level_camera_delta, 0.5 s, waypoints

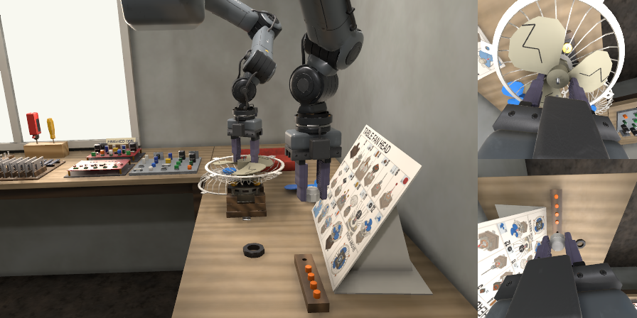R 132 265 716, 0 100 0, -99 -1 -16, 30. L 10 310 1149, 0 100 0, -85 0 52, 51. Base. Camera 473, -1 26 97, 100 4 0

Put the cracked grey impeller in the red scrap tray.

R500500500500499500470 L500498500500500500481 B500500500
